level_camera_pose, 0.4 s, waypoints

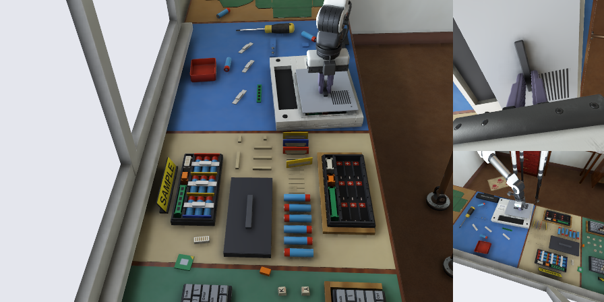R 224 856 1129, -1 100 0, 100 1 -1, 12. Base. Camera 1679, -5 69 72, 100 8 0
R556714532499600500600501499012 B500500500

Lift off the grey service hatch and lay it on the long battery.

R566710571500600500600500496000
